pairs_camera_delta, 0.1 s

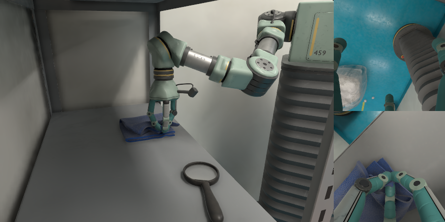R -6 49 726, 2 96 28, -78 19 -60, 3, tips 0 -3 148, 5 6 148, -14 10 146. L 564 -46 489, 0 94 34, -90 -15 41, 142, tips 0 82 147, 71 -41 147, -71 -41 147. Camera 1275, 0 -94 -34

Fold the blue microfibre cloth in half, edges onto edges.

R: position x=-1 y=+6 z=+5 grip=-3 thumb thumb_x=+0 thumb_y=+12 thumb_z=-6 index index_x=-14 index_y=-11 index_z=-10 middle middle_x=+10 middle_y=-7 middle_z=-6 | L: position x=+0 y=+0 z=+0
